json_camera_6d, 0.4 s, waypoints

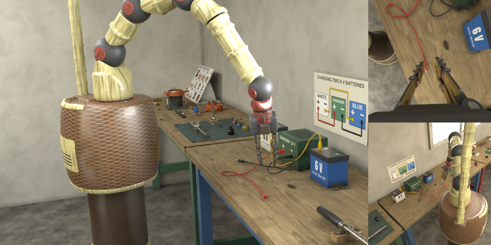R 299 130 1620, 16 87 46, 99 -12 -12, 31. Base. Camera 643, -6 -97 -22
{"arm": {"position": [0.299, 0.130, 1.620], "rotation": [0.043, -0.474, 0.880, 0.985, -0.125, -0.115], "gripper": 0.031}, "base": [0.000, 0.000, 0.000]}

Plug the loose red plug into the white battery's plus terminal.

{"arm": {"position": [0.289, 0.198, 1.629], "rotation": [-0.021, -0.188, 0.982, 0.998, -0.062, 0.010], "gripper": 0.031}, "base": [0.000, 0.000, 0.000]}
